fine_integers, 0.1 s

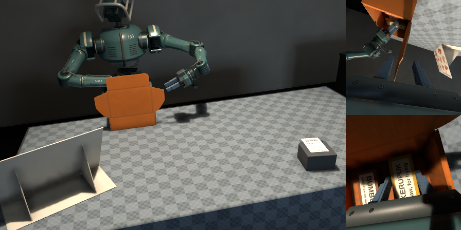R 486 -54 40, 51 -1 -86, -3 -100 0, 57. L 565 202 222, -4 -92 -40, 100 -1 -8, 46. Base. Camera 2188 -45 853, -89 14 -44, 19 98 -6
48646,-5357,3988,30245,-427,8229,5740,56471,20180,22177,14942,15526,-10631,4642,0,0,0

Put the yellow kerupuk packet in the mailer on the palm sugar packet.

48646,-5358,2987,30247,-421,8237,5357,56457,20166,22212,14949,15538,-10636,4641,8,0,0
